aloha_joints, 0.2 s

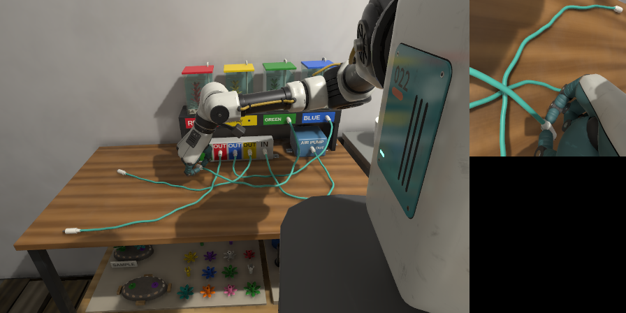R joints -10 65 110 58 -62 -39, 396 -484 38, 5 -46 -89, 62 71 -33, 2, tips 18 34 106, 19 57 108, 6 45 63, -10 43 56, -22 42 51. Torso joints 337. Base. Camera 172 208 466, 15 -87 -48, -99 -15 -4
[-0.179, 1.132, 1.912, 1.007, -1.082, -0.689, 0.02, 0.018, 0.034, 0.106, 0.019, 0.057, 0.108, 0.006, 0.045, 0.063, -0.010, 0.043, 0.056, -0.022, 0.042, 0.051, 0.337, 0.000, 0.000, 0.000]

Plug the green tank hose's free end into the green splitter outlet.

[-0.217, 1.125, 1.909, 0.856, -1.040, -0.494, 0.00, 0.019, 0.043, 0.102, 0.020, 0.048, 0.103, 0.006, 0.045, 0.063, -0.010, 0.043, 0.056, -0.022, 0.042, 0.051, 0.337, 0.000, 0.000, 0.000]
